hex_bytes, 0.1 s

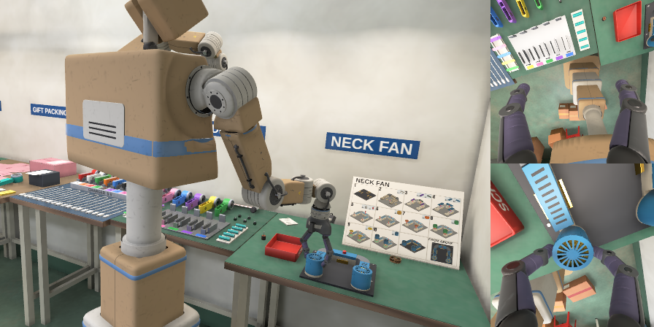R 266 497 1031, 0 100 1, 64 0 -77, 52, tips 0 -34 146, 0 35 146. L -118 99 1289, 0 100 0, 78 0 -62, 126, tips 0 75 146, 0 -74 147. Base. Camera 558, 1 18 98, 100 -7 0

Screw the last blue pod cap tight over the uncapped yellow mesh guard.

8058028047FF805A9FB508007F37FF800800800800800800800800800000800800800800800800800800800
